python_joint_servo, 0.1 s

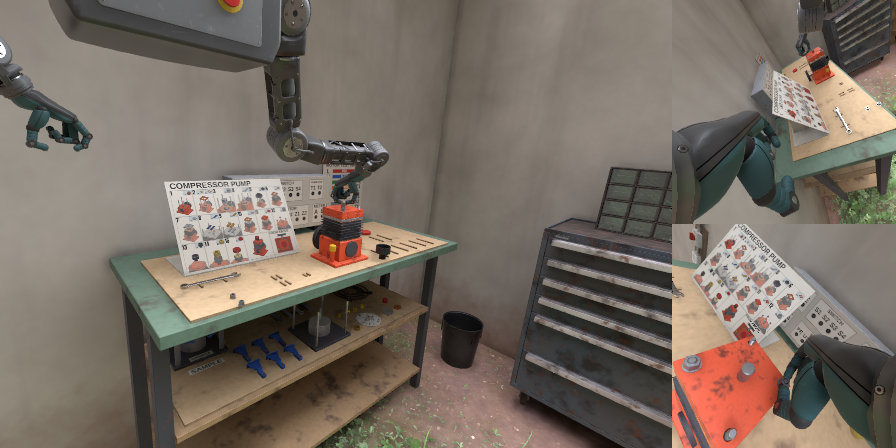R joints 22 12 98 82 8 -109 -118, 198 -637 198, -1 -1 -100, 91 42 -1, 3, tips 18 34 106, 18 61 108, 6 44 73, -10 40 65. L joints 30 70 -56 133 75 -50 -23, 341 160 361, -1 0 -100, -26 97 0, 30, tips 15 -16 107, 16 -78 108, 6 -44 74, -10 -40 66. Torso joints 699. Base. Camera -677 210 425, 71 -66 -24, -67 -74 6
right.servo_j([0.386, 0.207, 1.716, 1.423, 0.139, -1.905, -2.065])
right.gripper.move(0.003)
right.move_thumb(0.018, 0.034, 0.106)
right.move_index(0.018, 0.061, 0.108)
right.move_middle(0.006, 0.044, 0.073)
right.move_ring(-0.010, 0.040, 0.065)
left.servo_j([0.517, 1.227, -0.975, 2.314, 1.301, -0.867, -0.395])
left.gripper.move(0.030)
left.move_thumb(0.015, -0.016, 0.107)
left.move_index(0.016, -0.078, 0.108)
left.move_middle(0.006, -0.044, 0.074)
left.move_ring(-0.010, -0.040, 0.066)
torso.move(0.699)
base.move(0.000, 0.000, 0.000)

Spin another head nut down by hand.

right.servo_j([0.386, 0.207, 1.716, 1.424, 0.139, -1.906, -2.065])
right.gripper.move(0.000)
right.move_thumb(0.018, 0.039, 0.103)
right.move_index(0.019, 0.055, 0.105)
right.move_middle(0.006, 0.044, 0.069)
right.move_ring(-0.010, 0.040, 0.061)
left.move_ring(-0.010, -0.040, 0.065)
